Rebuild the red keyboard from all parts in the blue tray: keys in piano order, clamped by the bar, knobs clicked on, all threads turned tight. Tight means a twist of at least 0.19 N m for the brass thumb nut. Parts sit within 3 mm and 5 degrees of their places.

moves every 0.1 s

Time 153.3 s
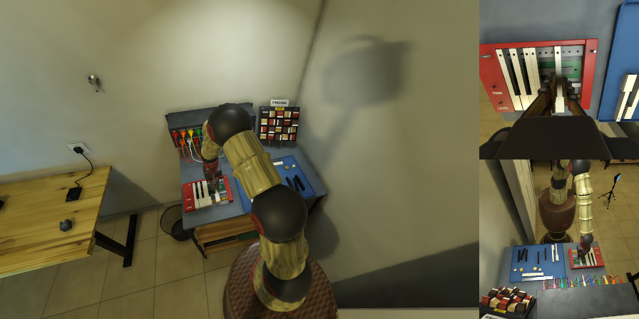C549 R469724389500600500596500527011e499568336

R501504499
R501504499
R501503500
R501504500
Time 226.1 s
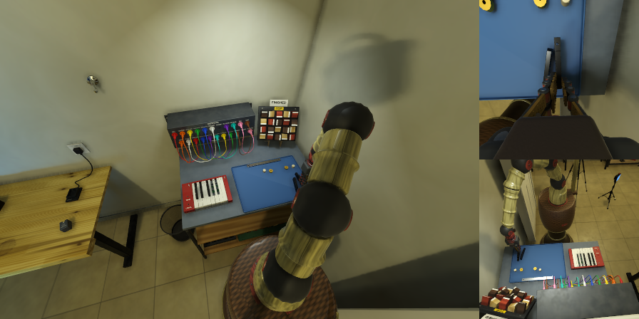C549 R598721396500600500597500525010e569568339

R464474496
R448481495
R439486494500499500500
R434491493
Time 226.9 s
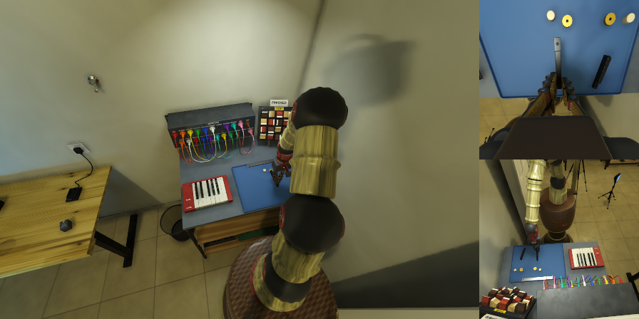C549 R557711393501600500597499526010e544556333

R433497493
R432497493
R432497492
R432497493
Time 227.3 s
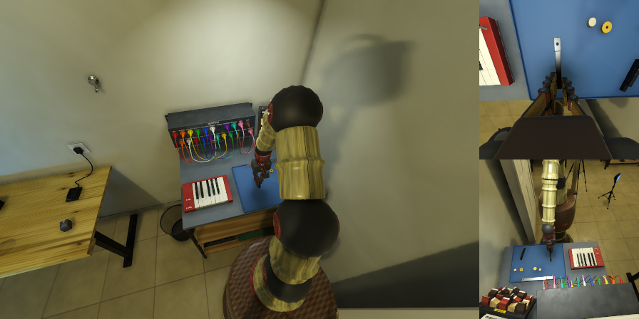C549 R527711390501600500597499526010e531554331

R433497493
R433497494
R432497493
R432498494500499501500
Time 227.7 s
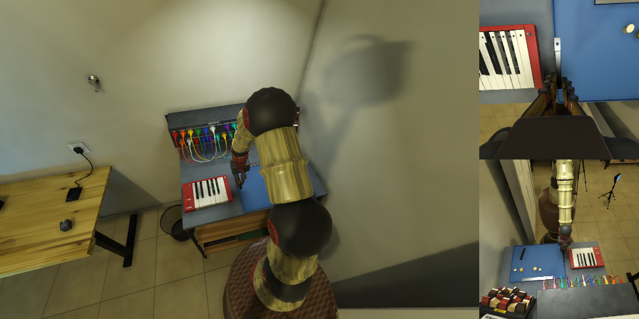C549 R501710388501600500597499526010e518555329

R433501493
R436504494
R441507494
R452512496
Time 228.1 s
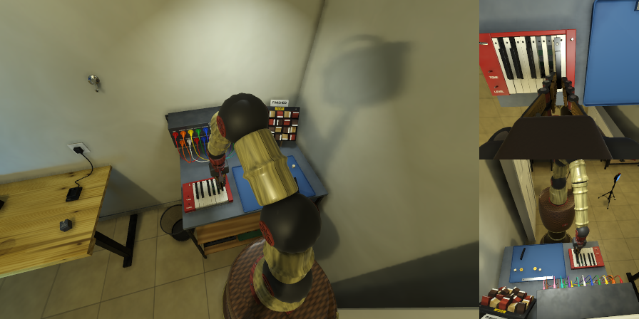C549 R476711385501600500596499527010e505558329

R465515497
R482515498
R493512500
R500506500
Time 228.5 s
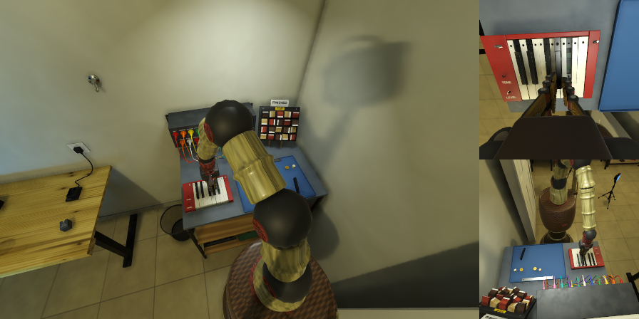C549 R467717384501600500596499527010e499563331

hold
hold
hold
hold
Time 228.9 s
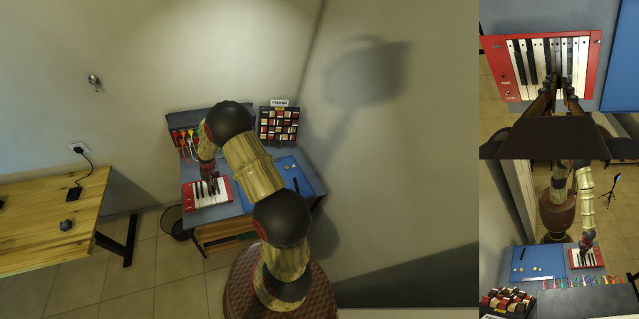C549 R466718384500600500596500527010e498563331

R501499501
R502499501
hold
hold
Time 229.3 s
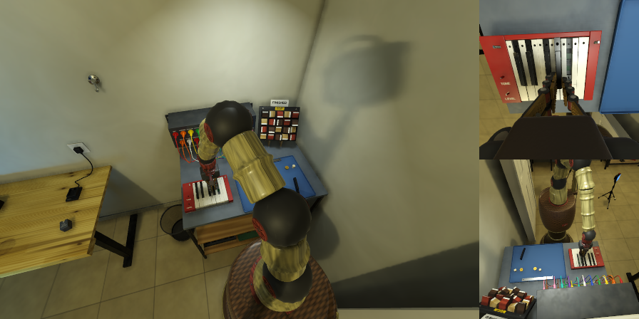C549 R466718385500600500596500527010e498564332

hold
R501495500501500499500
R501492500501500497500
R500493499501500496500
R500497499501500496500
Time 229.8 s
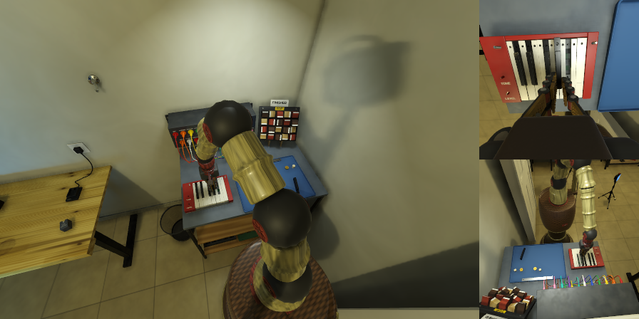C549 R466716385503600501596497527010e498563331

R500502499501500497500
R501504500501500497500
R501504499
hold
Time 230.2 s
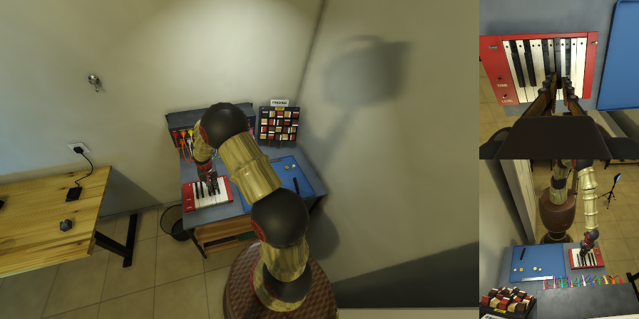C549 R466718385507600502596492527010e496564331

hold
R502498499
hold
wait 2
R501500500
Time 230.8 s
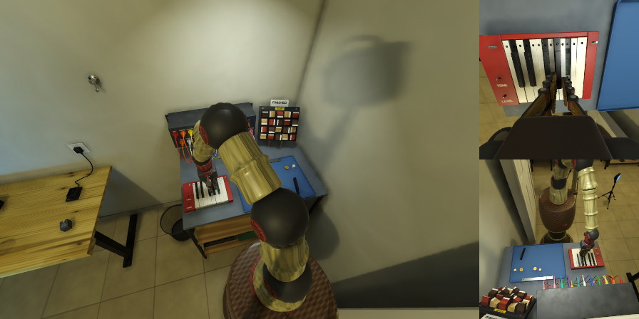C549 R466718385507600502596492527010e496564331

R501503500
R501504499
R501504499
R501503500
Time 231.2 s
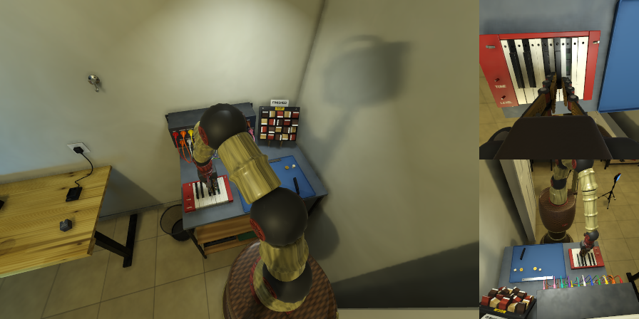C549 R466720385507600502596492527010e495565331

R502504500
R502504500
R501504499
R501504499
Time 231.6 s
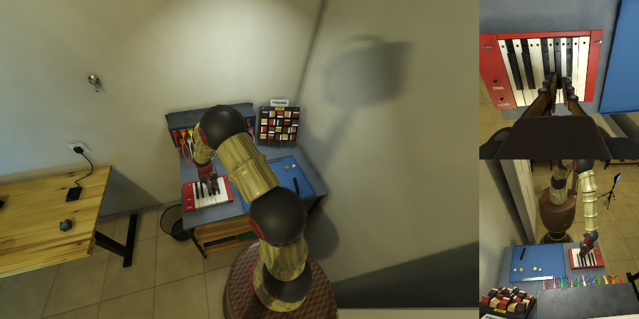C549 R466722385507600502596492527010e495567333

R501504500
R501504500
R501503500
R501502499
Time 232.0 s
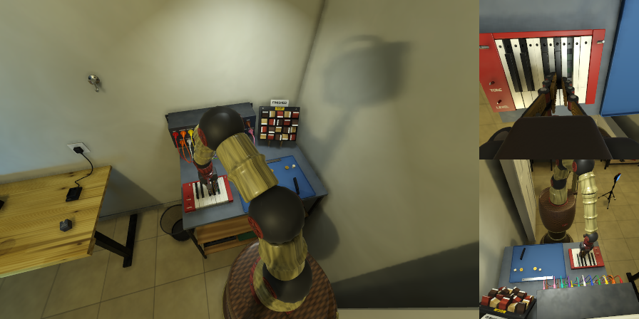C549 R466725385507600502596492527010e494568333

hold
hold
R502499499500500500504
hold
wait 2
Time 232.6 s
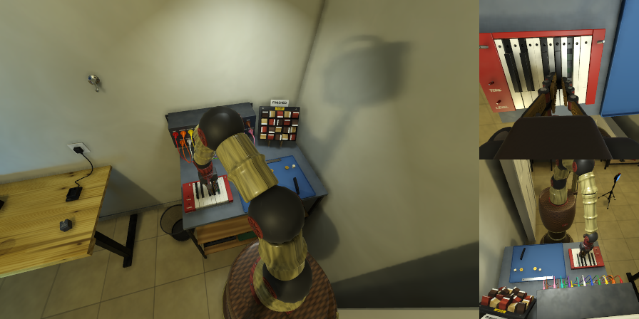C549 R466725385507600502596492527011e494568334

hold
hold
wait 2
R501492500
R501485500500500500506
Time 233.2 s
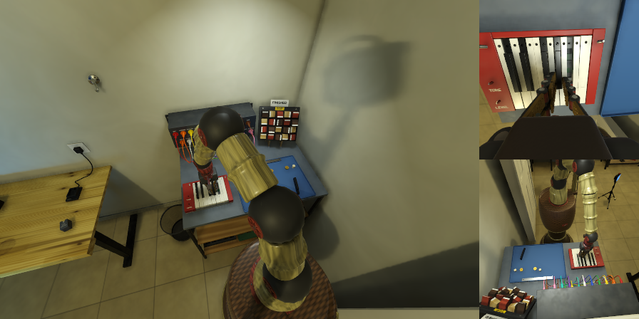C549 R466724384507600502596492527014e494568333

R505476500
R512472500
R528473503500501500500
R545479506500503501500
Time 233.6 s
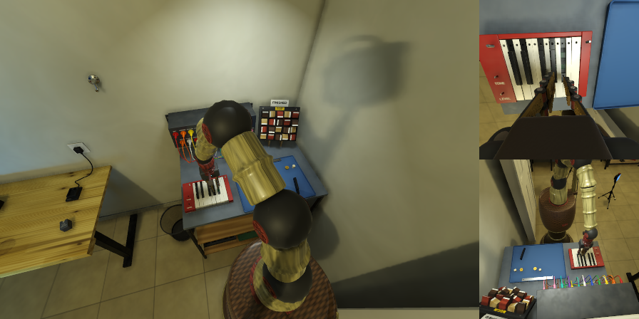C549 R471715385507600503596492526020e499561330

R560487507499504501500
R566492508499504501500
R568496508499504501500
R568498508500504501500
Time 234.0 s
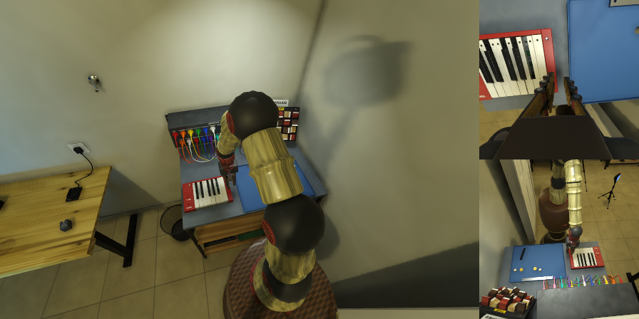C549 R492711388505600501597494522020e513557330

R569500508500504500500
R569501507500504500500
R569500508500504500500
R568500507500504500500
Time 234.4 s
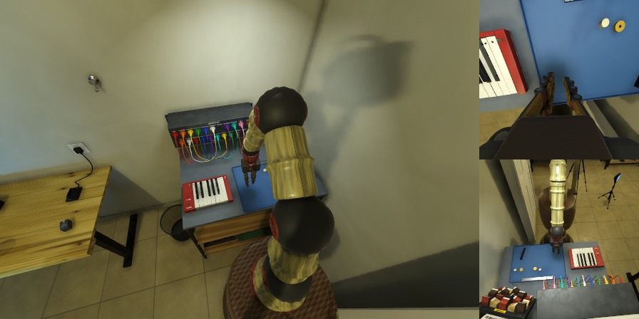C549 R522712392503600501599497516020e528556332

R568501508500504500500
R568501507500504500500
R568501508500504500500
R568500507500504500500
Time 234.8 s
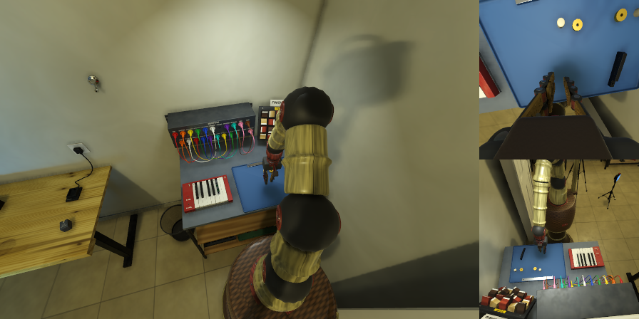C549 R549712395501600500599499510020e542557335

R568502507500505500500
R567503508500505500500
R564507507500504500500
R560510507500503499500
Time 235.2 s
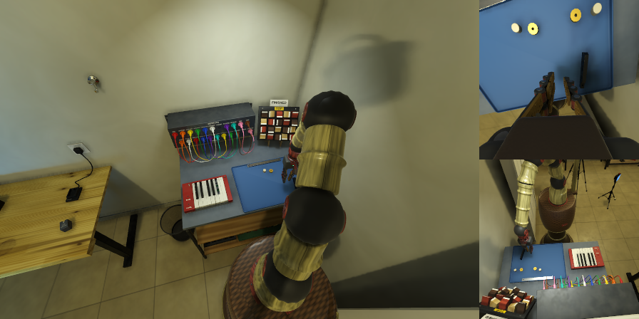C549 R572714398500600500600500505020e556562338

R549514505500503499500
R535516504
R519516502501501499500
R508512501
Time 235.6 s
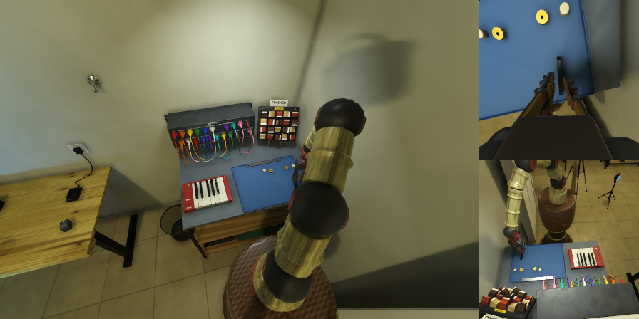C549 R589720400499600499600501502020e565568341

R502506499
R500501499
hold
hold
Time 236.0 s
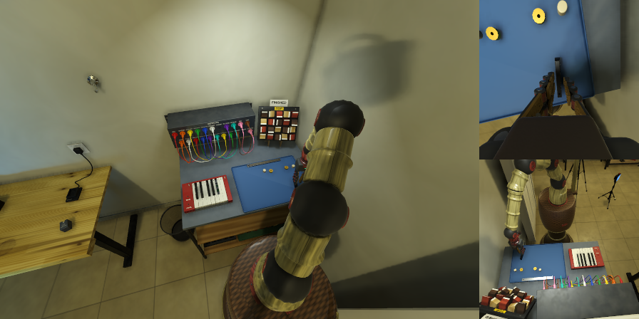C549 R591723400500600500600500501020e566570342

hold
hold
R499498498
hold
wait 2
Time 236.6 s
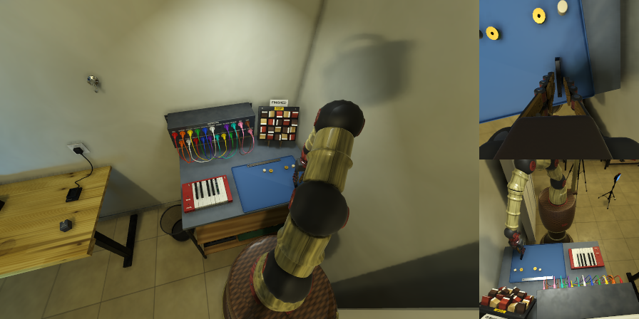C549 R591723400500600500600500501020e565569342

R499502499500499500500
R498506500
R498510499500499500500
R499511499
